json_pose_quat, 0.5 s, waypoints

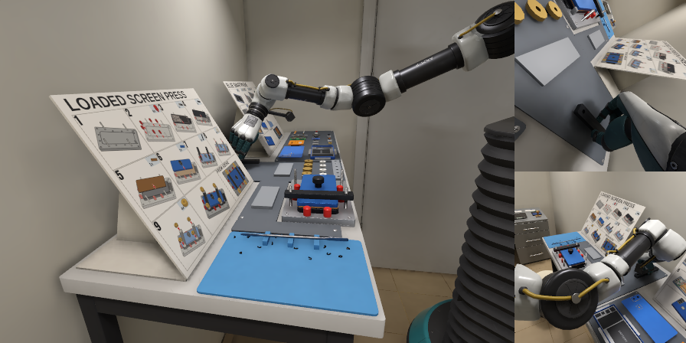R 546 -630 23, 29 -30 -91, 73 69 0, 6, tips 15 32 124, 16 61 126, 7 44 64, -10 41 57, -22 41 52. Base. Camera 935 93 240, -50 -81 -31, -84 54 -6
{"arm": {"position": [0.546, -0.630, 0.023], "rotation": [0.197, 0.386, 0.897, -0.085], "gripper": 0.006, "thumb": [0.015, 0.032, 0.124], "index": [0.016, 0.061, 0.126], "middle": [0.007, 0.044, 0.064], "ring": [-0.010, 0.041, 0.057], "little": [-0.022, 0.041, 0.052]}, "base": [0.000, 0.000, 0.000]}

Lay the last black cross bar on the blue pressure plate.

{"arm": {"position": [0.554, -0.542, 0.077], "rotation": [0.197, 0.386, 0.897, -0.086], "gripper": 0.000, "thumb": [0.017, 0.048, 0.119], "index": [0.018, 0.044, 0.119], "middle": [0.007, 0.045, 0.063], "ring": [-0.010, 0.043, 0.056], "little": [-0.022, 0.042, 0.051]}}
